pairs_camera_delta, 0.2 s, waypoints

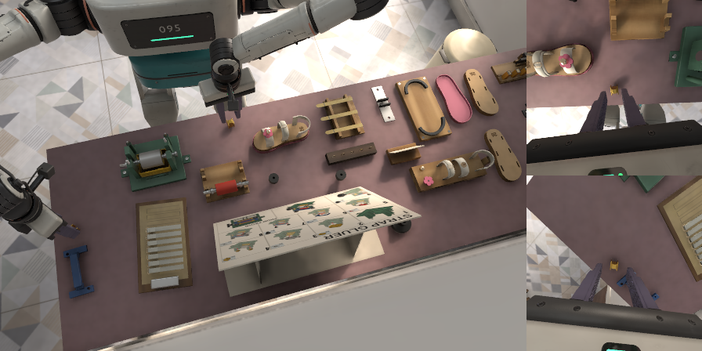R -490 124 928, -3 34 94, 81 56 -17, 52. L -93 -168 1049, -4 34 94, -93 33 -15, 32. Base. Camera 999, 4 -33 -94

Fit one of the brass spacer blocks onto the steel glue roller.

R: position x=+0 y=+0 z=+0 rotation rx=-0.1 ry=+0.0 rz=+0.0 | L: position x=+0 y=+3 z=+7 | base forward=+0 left=+0 turn_left=+0.0
